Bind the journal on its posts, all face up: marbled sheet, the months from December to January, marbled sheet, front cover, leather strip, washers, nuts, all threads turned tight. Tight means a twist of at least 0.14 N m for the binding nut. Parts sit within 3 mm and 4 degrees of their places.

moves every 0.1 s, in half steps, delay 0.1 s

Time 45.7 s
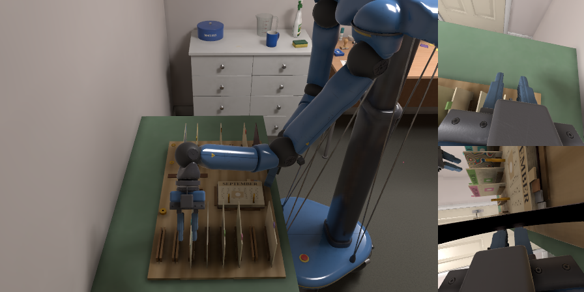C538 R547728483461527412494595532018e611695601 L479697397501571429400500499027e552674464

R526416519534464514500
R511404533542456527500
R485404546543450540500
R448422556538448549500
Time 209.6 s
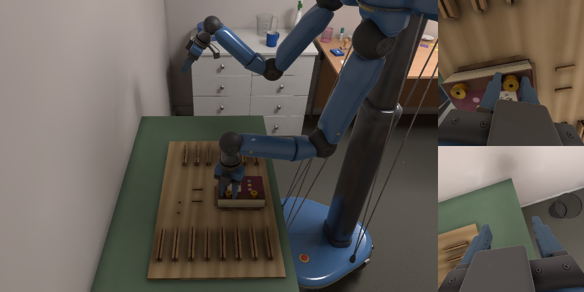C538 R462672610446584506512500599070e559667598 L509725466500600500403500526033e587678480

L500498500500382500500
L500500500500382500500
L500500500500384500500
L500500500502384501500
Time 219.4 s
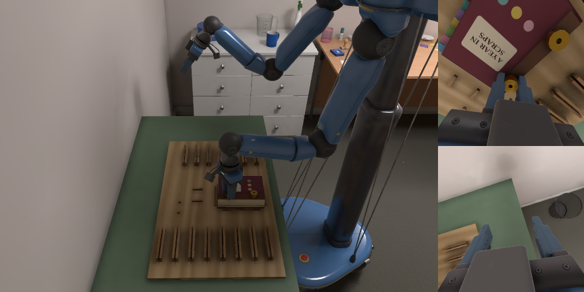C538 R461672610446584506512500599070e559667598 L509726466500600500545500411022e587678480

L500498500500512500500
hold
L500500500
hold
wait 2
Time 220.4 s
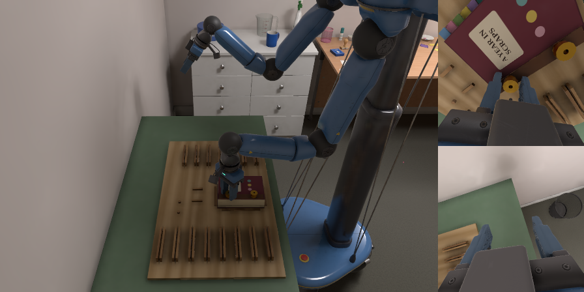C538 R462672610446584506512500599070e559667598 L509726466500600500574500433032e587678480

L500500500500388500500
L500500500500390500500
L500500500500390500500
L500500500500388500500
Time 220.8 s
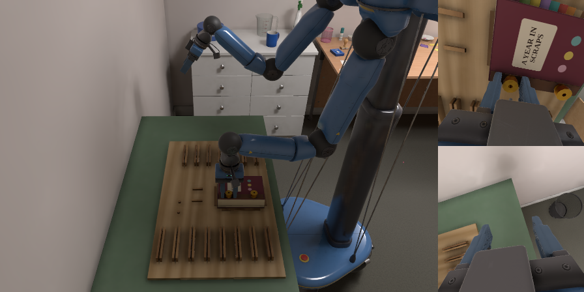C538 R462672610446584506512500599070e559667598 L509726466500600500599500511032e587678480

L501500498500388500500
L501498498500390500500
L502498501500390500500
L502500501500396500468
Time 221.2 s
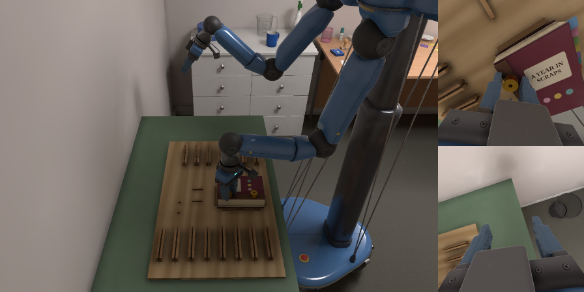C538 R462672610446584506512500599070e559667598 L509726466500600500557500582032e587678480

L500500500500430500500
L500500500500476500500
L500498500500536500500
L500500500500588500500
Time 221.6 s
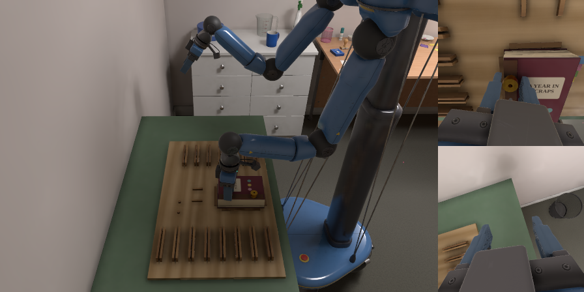C538 R462672610446584506512500599070e559667598 L509726466500600500524500597032e587678480

L500500500500610500500
L500500500500612500500
L500498500500612500500
L502498501500614500500
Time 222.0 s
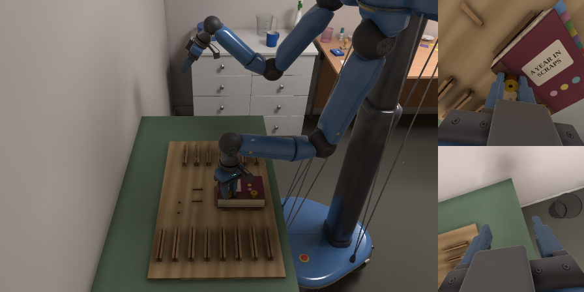C538 R461672610446584506512500599070e559667598 L509726466500600500587500549024e587678480

L502498501500614500500
L502498501500612500500
L502498501500612500500
L502498501500612500500
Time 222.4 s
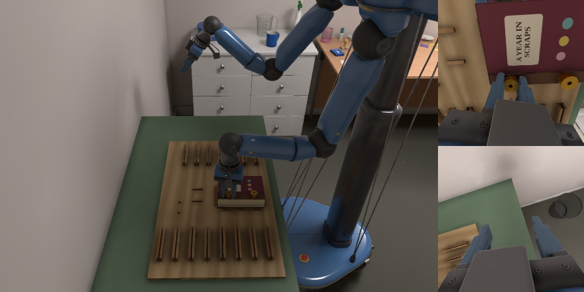C538 R461672610446584506512500599070e559667598 L509726466500600500594500466024e587678480

L502498501500614500500
L502498501500606500500
L502498501500566500500
hold
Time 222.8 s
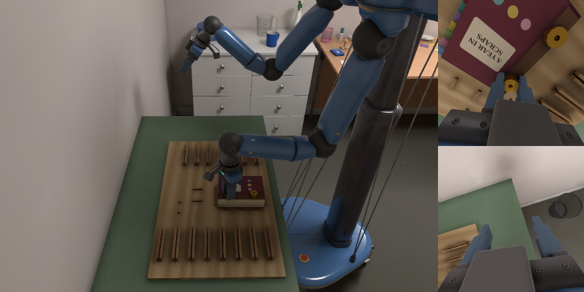C538 R461672610446584506512500599070e559667598 L509726466500600500542500409024e587678480

L502498501500504500500
hold
L502498501500500500510
hold
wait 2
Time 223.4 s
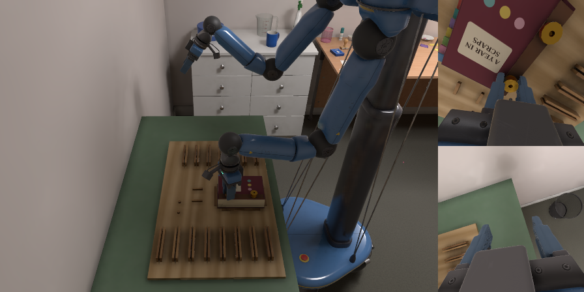C538 R461672610446584506512500599070e559667598 L509726466500600500538500407024e587678480

hold
hold
hold
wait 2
L500486500
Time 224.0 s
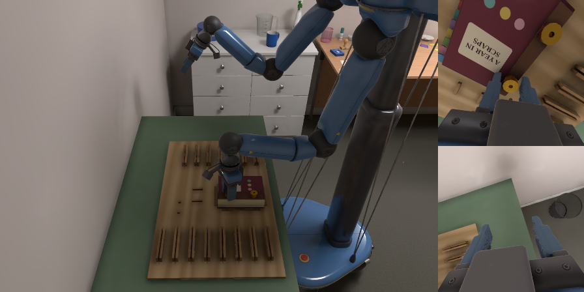C538 R462672610446584506512500599070e559667598 L509726466500600500538500407034e587678480

L500472497500496500500
L499468484500470500500
L496472468500440500526
L495478455500420500500
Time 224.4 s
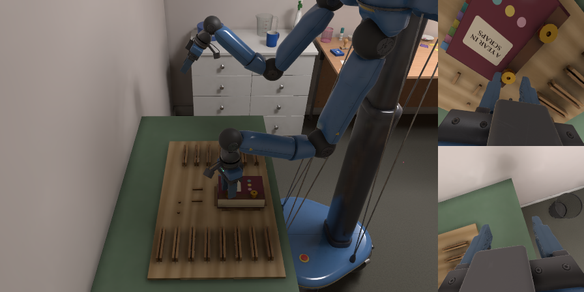C538 R462672610446584506512500599070e559667598 L509720464500600500552500415034e586678480

L495484448500412500500
L495488448500410500500
L495486448500410500500
L496488450500414500500
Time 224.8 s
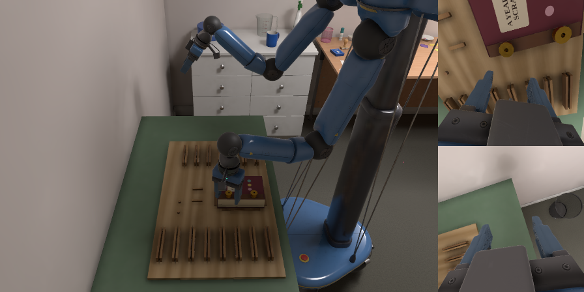C538 R462672610446584506512500599070e559667598 L507717453500600500594500466060e582677477

L497490456500424500500
L498492469500446500500
L498494482500466500500
L499496492500484500500
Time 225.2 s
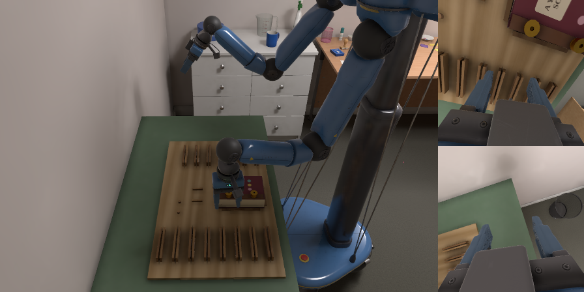C538 R462672610446584506512500599070e559667598 L507715444500600500599500515060e579675473

hold
hold
hold
hold
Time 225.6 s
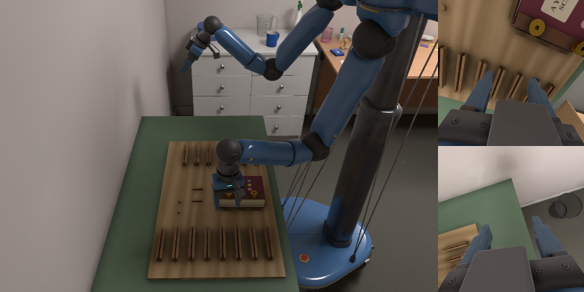C538 R462672610446584506512500599070e559667598 L507715444500600500598500519060e579675473

hold
hold
hold
hold
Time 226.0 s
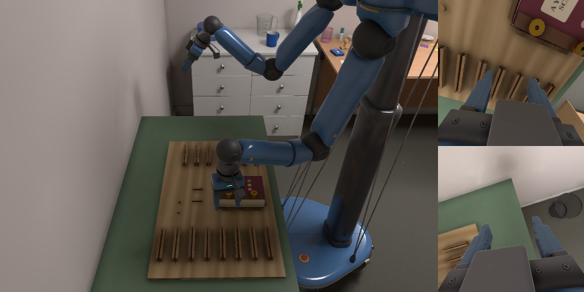C538 R462672610446584506512500599070e559667598 L507715444500600500598500519060e579675473

done
